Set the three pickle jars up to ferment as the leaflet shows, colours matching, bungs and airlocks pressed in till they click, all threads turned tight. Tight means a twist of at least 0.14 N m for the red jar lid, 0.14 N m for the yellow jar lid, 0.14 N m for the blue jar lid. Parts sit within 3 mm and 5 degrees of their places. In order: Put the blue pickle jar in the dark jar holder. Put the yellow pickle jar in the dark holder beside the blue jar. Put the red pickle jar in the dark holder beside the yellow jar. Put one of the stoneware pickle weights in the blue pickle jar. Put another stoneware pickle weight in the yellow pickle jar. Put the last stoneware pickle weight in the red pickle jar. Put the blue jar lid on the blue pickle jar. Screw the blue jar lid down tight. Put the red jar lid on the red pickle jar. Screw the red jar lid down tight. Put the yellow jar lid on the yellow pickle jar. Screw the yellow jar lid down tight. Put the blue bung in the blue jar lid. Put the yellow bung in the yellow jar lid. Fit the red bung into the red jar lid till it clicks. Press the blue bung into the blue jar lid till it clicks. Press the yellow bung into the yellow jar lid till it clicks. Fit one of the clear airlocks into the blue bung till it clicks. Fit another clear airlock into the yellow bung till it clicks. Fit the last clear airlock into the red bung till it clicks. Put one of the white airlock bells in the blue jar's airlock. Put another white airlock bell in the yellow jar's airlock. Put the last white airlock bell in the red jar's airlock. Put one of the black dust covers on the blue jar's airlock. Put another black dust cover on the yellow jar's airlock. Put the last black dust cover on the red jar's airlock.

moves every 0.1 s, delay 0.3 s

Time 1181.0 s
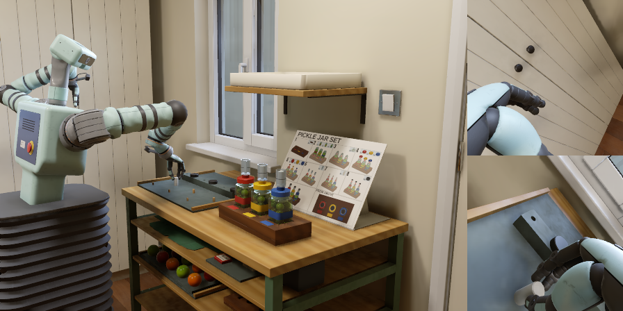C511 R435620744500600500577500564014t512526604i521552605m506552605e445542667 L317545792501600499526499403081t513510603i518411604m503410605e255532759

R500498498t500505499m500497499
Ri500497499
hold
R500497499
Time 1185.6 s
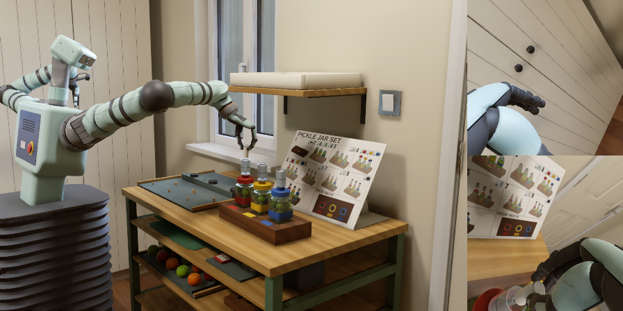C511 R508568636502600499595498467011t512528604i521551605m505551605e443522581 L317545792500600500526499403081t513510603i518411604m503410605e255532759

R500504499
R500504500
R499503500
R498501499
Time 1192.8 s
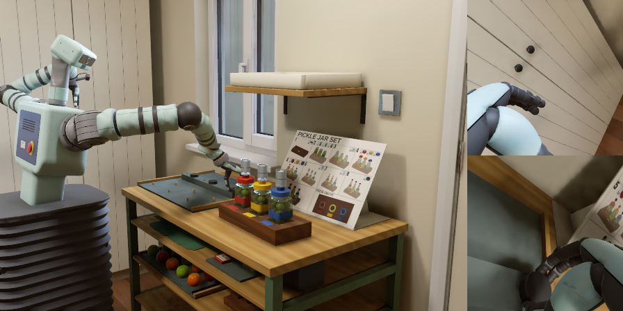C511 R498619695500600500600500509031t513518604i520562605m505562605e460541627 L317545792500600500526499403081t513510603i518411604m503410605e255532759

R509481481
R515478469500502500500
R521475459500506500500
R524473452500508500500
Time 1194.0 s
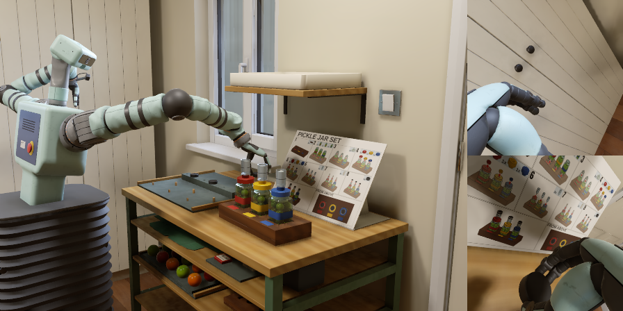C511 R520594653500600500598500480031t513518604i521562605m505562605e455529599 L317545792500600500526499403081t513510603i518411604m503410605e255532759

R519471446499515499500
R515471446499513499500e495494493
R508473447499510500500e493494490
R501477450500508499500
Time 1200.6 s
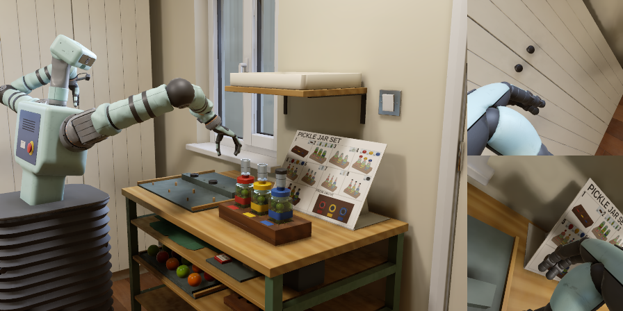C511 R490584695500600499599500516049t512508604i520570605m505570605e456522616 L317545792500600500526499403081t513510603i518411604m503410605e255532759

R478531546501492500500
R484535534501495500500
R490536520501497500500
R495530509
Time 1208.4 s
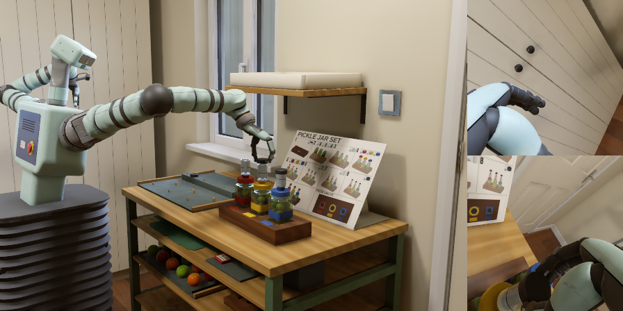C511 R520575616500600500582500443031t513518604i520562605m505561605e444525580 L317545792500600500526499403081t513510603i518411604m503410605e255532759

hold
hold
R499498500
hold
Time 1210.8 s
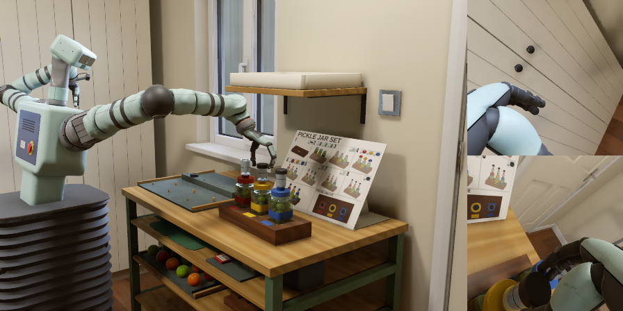C511 R520578616500600500582500443045t512511604i520568605m505568605e444525580 L317545792500600500526499403081t513510603i518411604m503410605e255532759

R484484530500493500500
R479492542500491500500e504491512
R476501549500489500500
R474507552500487500500
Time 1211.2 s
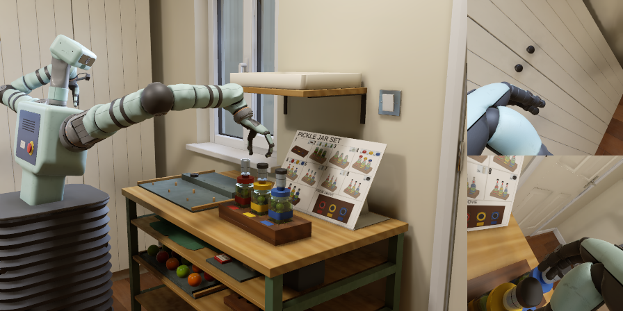C511 R517569622500600500585500447049t512508605i520570605m505570605e444524581 L317545792500600500526500403081t513510603i518411604m503410605e255532759

R474511553501486501500
R474513553501485501500
R474514553501485500500
R474514553501485500500
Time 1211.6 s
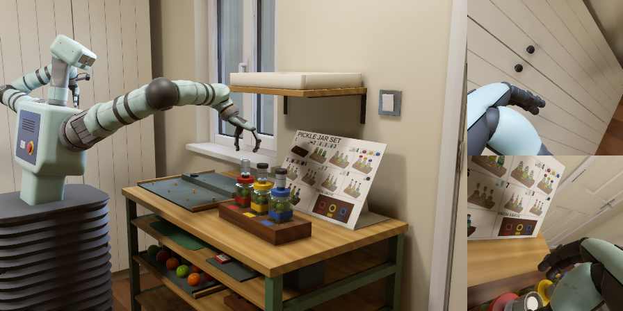C511 R507571644501600499593499463049t512508605i520570605m505570605e446521587 L317545792500600500526499403081t513510603i518411604m503410605e255532759

R474513553500484501500e510497534
R473514553500484501500
R473514553501485500500
R474514553501485500500
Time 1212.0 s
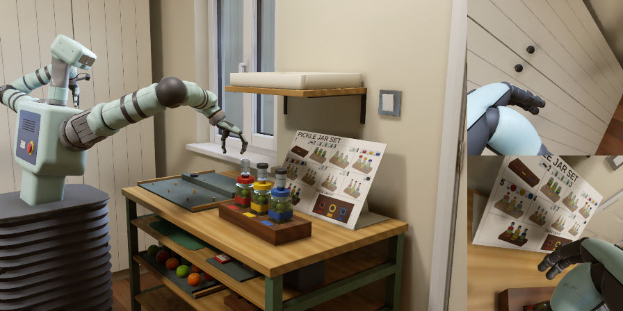C511 R496577668501600499599499486049t512508605i520570605m505570605e451520598 L317545792500600500526499403081t513510603i518411604m503410605e255532759

R475513553501484500500
R475513553501485501500
R474514553501485501500
R474514554502485500500
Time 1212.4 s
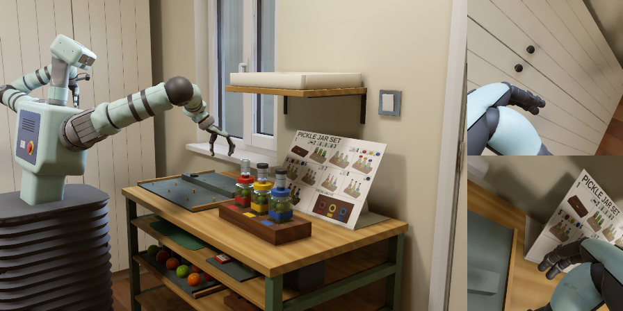C511 R484584692500600499600500509049t512508605i520570605m505570605e455520616 L317545792500600500526499403081t513510603i518411604m503410605e255532759

R474513554502486500500
R474514553501487500500
R475514552501488500500
R475515552501488500500
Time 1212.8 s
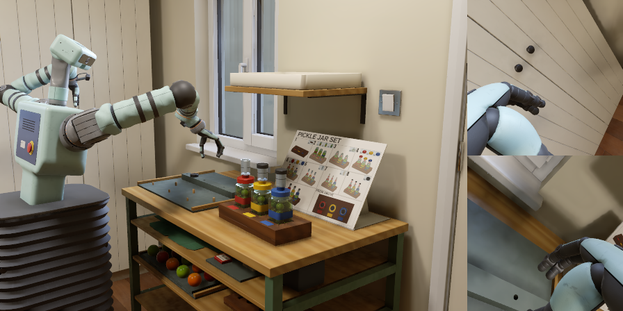C511 R473591717500600499595500532049t512508605i520570605m505570605e455524635 L317545792500600500526499403081t513510603i518411604m503410605e255532759

R475517551501489500500
R477518548502490500500
R481520539502492500500
R486521529502494499500
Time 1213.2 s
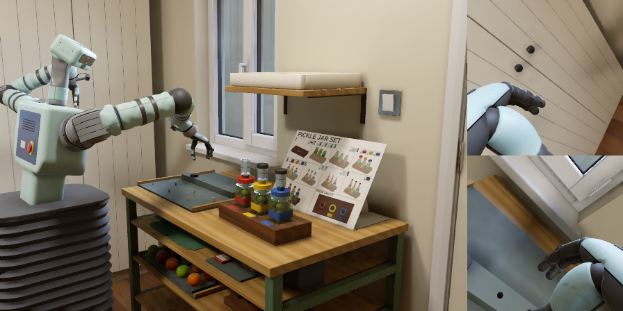C511 R462598741500600498587501549049t512508605i520570605m505570605e450531655 L317545792500600500526499403081t513510603i518411604m503410605e255532759

R492519517
R497515507501499500500
R500508501
R500502499
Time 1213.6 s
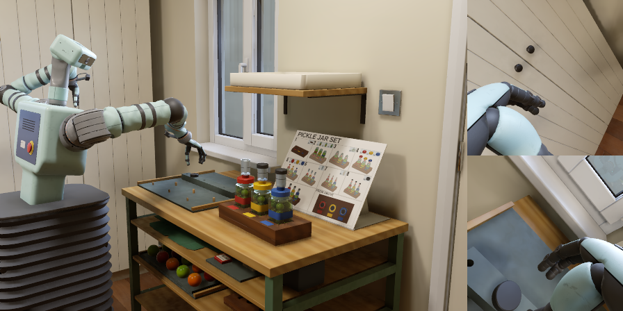C511 R454607757500600499582500558050t512508605i520570605m505570605e442541671 L317545792501600499526499403081t513510603i518411604m503410605e255532759

hold
hold
hold
hold
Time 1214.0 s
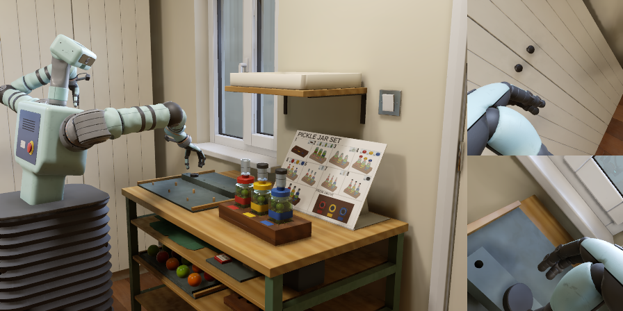C511 R454611758500600500582500558050t512508605i520570605m505570605e440544673 L317545792500600500526499403081t513510603i518411604m503410605e255532759

R501498498
R501498497
hold
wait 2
R499503499
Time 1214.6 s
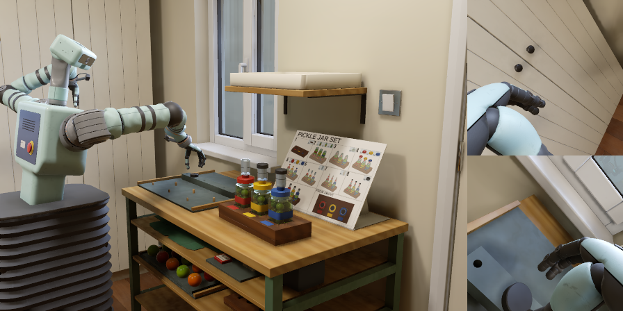C511 R454611758500600500582500558050t512508605i520570605m505570605e441544673 L317545792501600499526499403081t513510603i518411604m503410605e255532759

R499509498
R500513498
R500515498
R500512498
R499509498t500503500i500497500m500497500
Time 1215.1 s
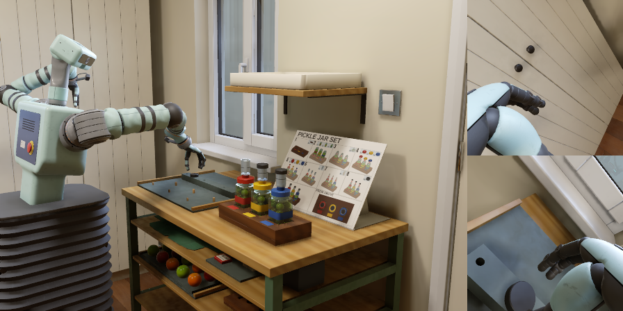C511 R454613758500600500582500558050t512508605i520570605m505570605e440545673 L317545792501600499526499403081t513510603i518411604m503410605e255532759

R499504499t500509500i500491500m500492500
Rt500512500i500488500m500488500
Rt500508500i500492500m500492500
R500498498i499499500m500499500
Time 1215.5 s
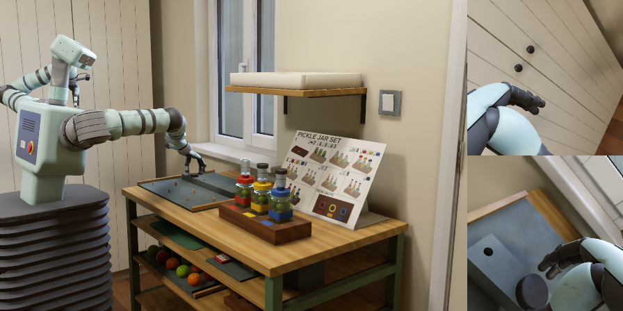C511 R454619758500600500582500558049t512508605i520570605m505570605e440549674 L317545792501600499526499403081t513510603i518411604m503410605e255532759

Rt501508498i499498499m500499499
Rt501511498i499497499m500498499
Rt501509498i499495499m500496499
Rt501510498i499493499m500494498
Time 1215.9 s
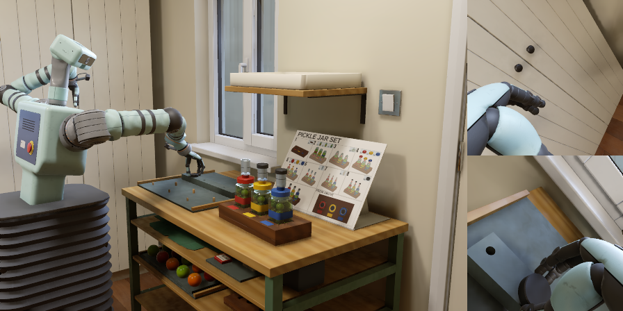C511 R454619758500600500582500558034t512515605i521561605m505562605e440550674 L317545792501600499526499403081t513510603i518411604m503410605e255532759

hold
hold
R501493495m500495499
R503488490
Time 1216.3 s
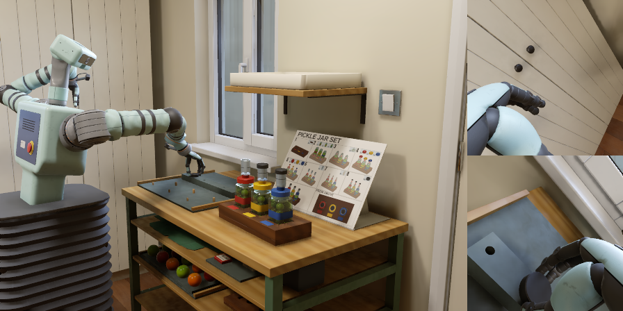C511 R454619758500600500582500558032t513517604i520562605m505562605e440550674 L317545792501600499526499403081t513510603i518411604m503410605e255532759

R508486480
R513484469500502500500
R518481458500504500500
R521479451500506500500e523481461
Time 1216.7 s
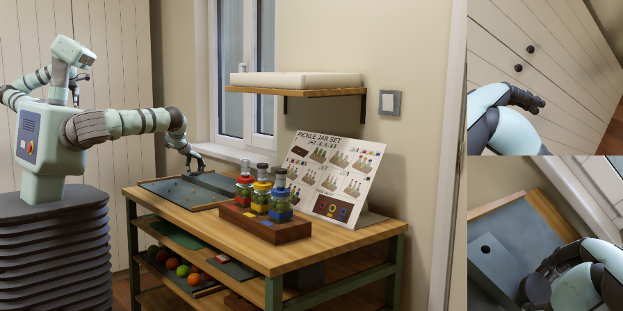C511 R455617756500600500582500558032t513517604i520562605m505561605e442547672 L317545792501600499526499403081t513510603i518411604m503410605e255532759

R523477448499509501500e520481458
R523476447499511501500
R523476447499513500500
R523477447499515500500
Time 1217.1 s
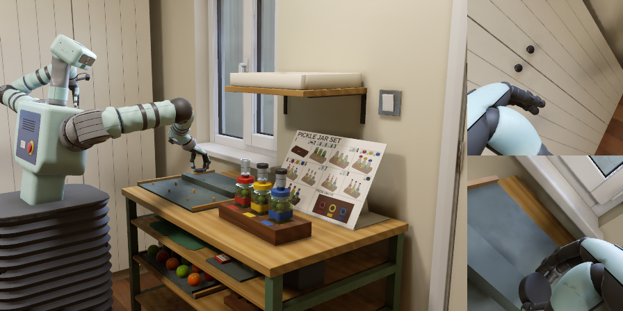C511 R462610739501600501585499553032t513517604i520561605m505561605e451539657 L317545792501600499526499403081t513510603i518411604m503410605e255532759

R523477446499516501500
R524476446499517501500t500510498i500494499
R524476446499518500500
R523476447499518500500
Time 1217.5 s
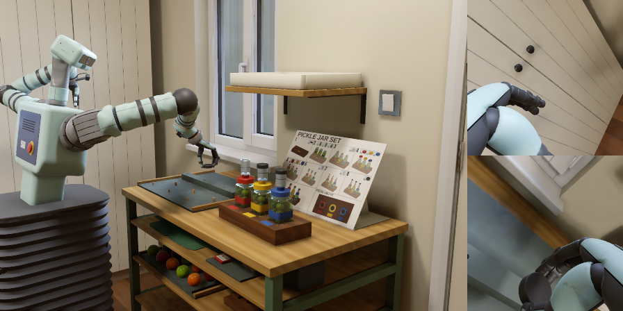C511 R472600716501600501593499536032t513517604i520561605m505561605e457529637 L317545792501600499526499403081t513510603i518411604m503410605e255532759

R523477446499518500500
R523477446499517500500
R523476447499516500500
R523476447499516500500
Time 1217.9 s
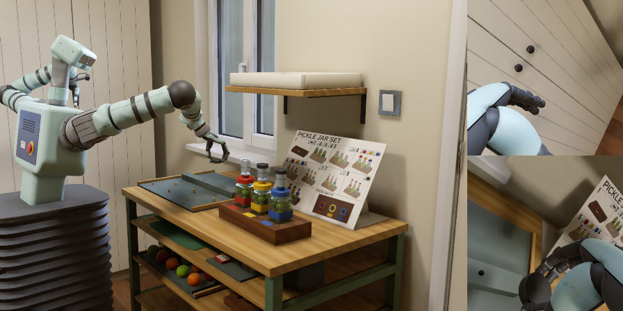C511 R482590693500600501599500511032t512517604i521561605m505561605e456522618 L317545792501600499526499403081t513510603i518411604m503410605e255532759

R523477446499515500500
R523478446499513500500
R523479447499510500500
R522482450499508500500
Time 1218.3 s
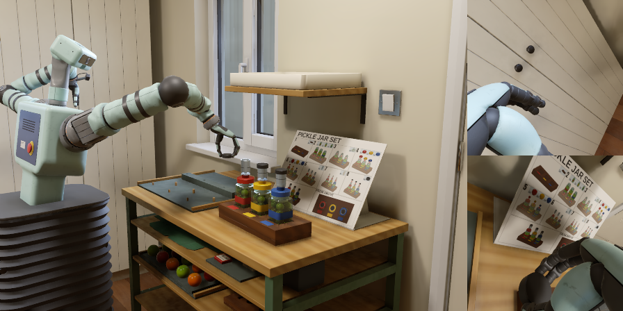C511 R493580670500600501599500486032t512517604i521561605m505561605e452519601 L317545792501600499526499403081t513510603i518411604m503410605e255532759

R519490456500505500500
R515497465500503500500
R509504478
R504509489t500509498i499495499m500496499
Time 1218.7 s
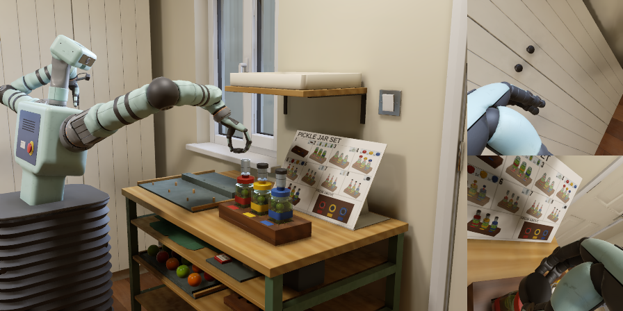C511 R503571647500600500596500470032t512517604i521561605m505561605e446521586 L317545792501600500526499403081t513510603i518411604m503410605e255532759

R501506495t500507499i499496500m500497500
hold
R499499500
hold
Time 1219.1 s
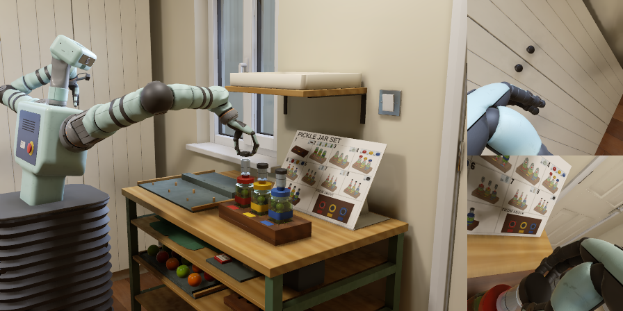C511 R508573636500600501595500468032t512517604i521561605m505561605e444523581 L317545792500600500526499403081t513510603i518411604m503410605e255532759

hold
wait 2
R498498500
hold
hold
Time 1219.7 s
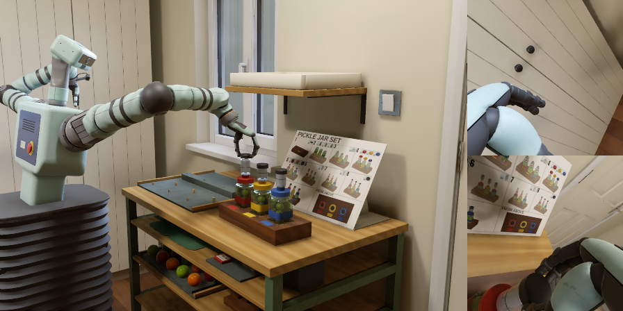C511 R508574636500600500595500468032t512517604i520561606m505562605e444523581 L317545792500600500526499403081t513510603i518411604m503410605e255532759

hold
R500500499
R500501499
R500502500
R499503500
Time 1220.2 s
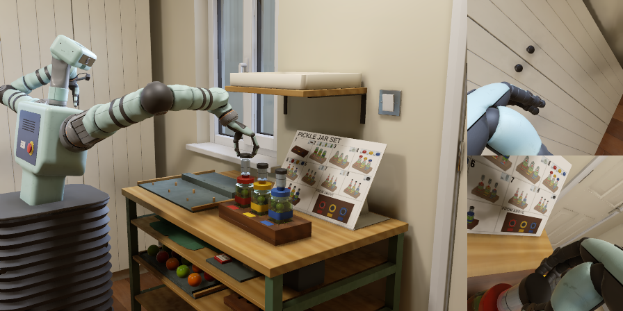C511 R507574636500600500595500468032t512517604i520561606m505562605e444523581 L317545792500600500526499403081t513510603i518411604m503410605e255532759

R499504499
R499503499
R499501499
hold
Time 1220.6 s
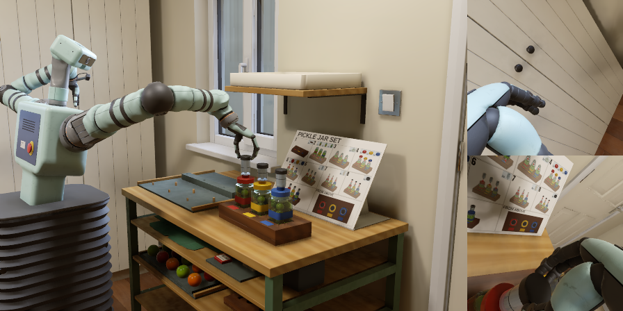C511 R508576636500600500595500468032t512517604i520561606m505562605e444524581 L317545792500600500526499403081t513510603i518411604m503410605e255532759

Rt502507499i500496499
hold
R499499500
R499501500
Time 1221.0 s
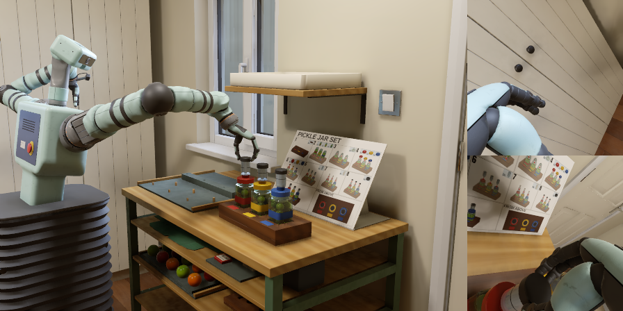C511 R508577636500600500595500468032t512517604i520561606m505562605e444524581 L317545792500600500526499403081t513510603i518411604m503410605e255532759

R499502499
R499502499
R499502500t500506499i499497499m500498499
Rt500502500i500499500m500499500
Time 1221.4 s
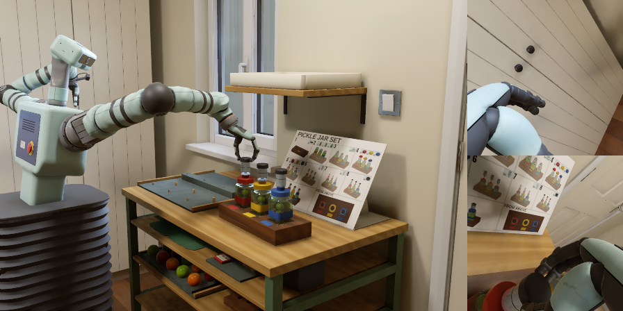C511 R508577636500600500595500468032t513516604i521561605m505561605e444524581 L317545792500600500526499403081t513510603i518411604m503410605e255532759

R499500499t500499500i500501500m500501500
Rt500498500i500501500m500501500
Rt500498500i500502500m500502500
Rt500498500i500503500m500503500
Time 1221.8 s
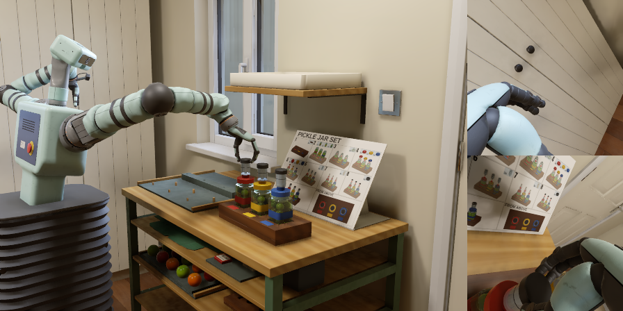C511 R508578636500600500595500468033t513516604i521562605m505562605e444524581 L317545792500600500526499403081t513510603i518411604m503410605e255532759

Rt500495500i500506500m500506500
Rt500496500
Ri500503500m500503500
hold
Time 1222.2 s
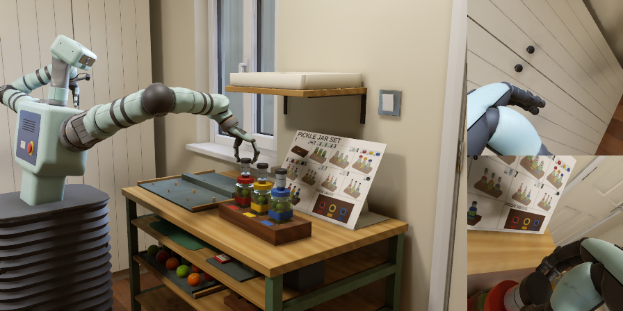C511 R508579636500600500595500468038t513514604i521565605m505564605e444524581 L317545792500600500526499403081t513510603i518411604m503410605e255532759

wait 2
R498490499t500495500i499505500m500505500
R495483499t500489500i499511500m500511500
R484483498t500485500i500515500m500515500
R470485496t500484499i500513500m500517500
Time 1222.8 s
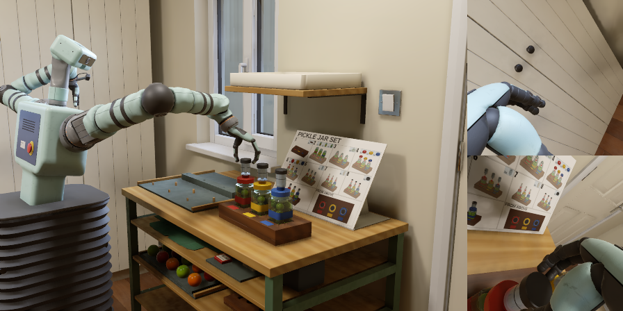C511 R508579636500600500595500468045t512510604i521568605m505568605e444524581 L317545792500600500526499403081t513510603i518411604m503410605e255532759

R456486494
R447487493i500505499
R447491493
R453495494
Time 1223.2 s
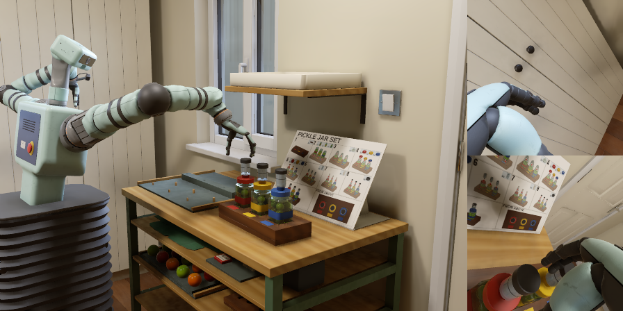C511 R501572635500600500595500468076t512495605i520584606m505584606e441524577 L317545792500600500526499403081t513510603i518411604m503410605e255532759

R466500496
R479504497
R489503498
hold
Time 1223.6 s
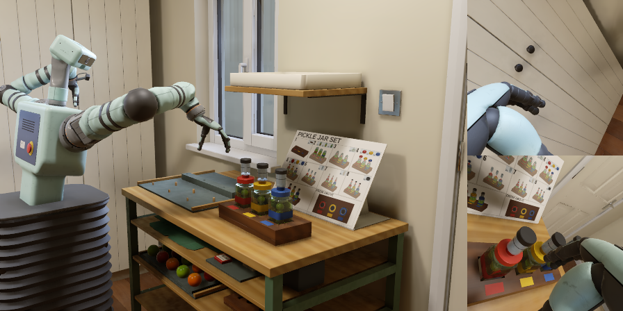C511 R478568633501600501595499468081t512490603i520589605m505590606e434527568 L317545792500600500526499403081t513510603i518411604m503410605e255532759

hold
hold
hold
hold
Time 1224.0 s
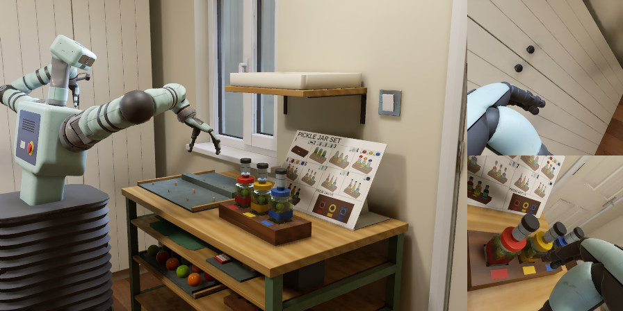C511 R473570632500600500595500468081t512490603i520589604m505590606e433528566 L317545792500600500526499403081t513510603i518411604m503410605e255532759

hold
hold
hold
hold
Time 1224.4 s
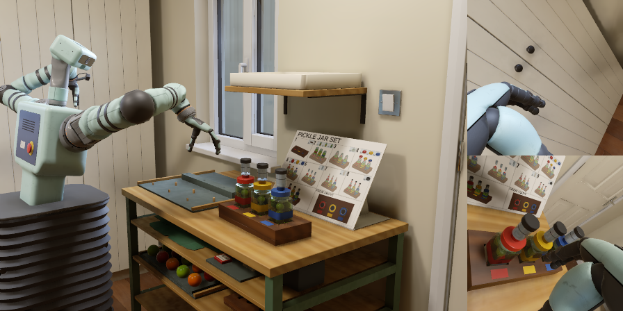C511 R473570632500600500595500468081t512490603i520589604m505590606e433528566 L317545792500600500526499403081t513510603i518411604m503410605e255532759

hold
hold
hold
hold
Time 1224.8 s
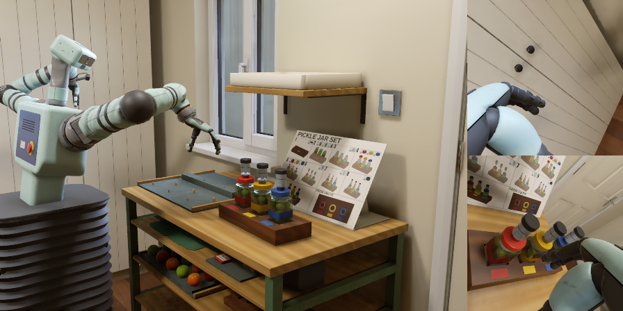C511 R473570632500600500595500468081t512490603i520589604m505590606e433528566 L317545792500600500526499403081t513510603i518411604m503410605e255532759

done
